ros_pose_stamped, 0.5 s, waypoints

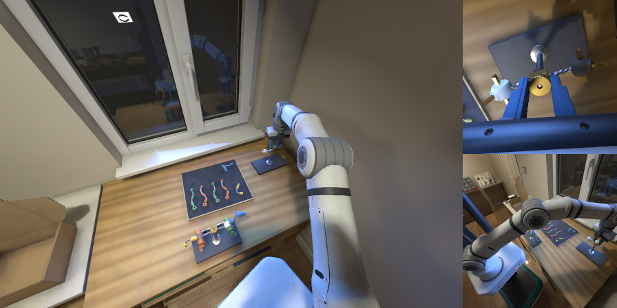R 533 541 958, 0 0 -100, 87 -49 0, 26. Base. Head 52 47. Camera -27 212 1547, 42 53 -73, 78 -62 0
pose: {position: {x: 0.5330, y: 0.5408, z: 0.9577}, orientation: {x: 0.862, y: 0.506, z: -0.001, w: 0.001}}
gripper: {position: 0.0258}
base: {forward: 0.0000, left: 0.0000, turn_left: 0.000}
head: {pan: 0.900, tilt: 0.822}

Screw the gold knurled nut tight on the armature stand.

pose: {position: {x: 0.5324, y: 0.5415, z: 0.9574}, orientation: {x: 0.864, y: 0.504, z: -0.001, w: 0.001}}
gripper: {position: 0.0408}
base: {forward: -0.0001, left: 0.0000, turn_left: 0.000}
head: {pan: 0.899, tilt: 0.822}
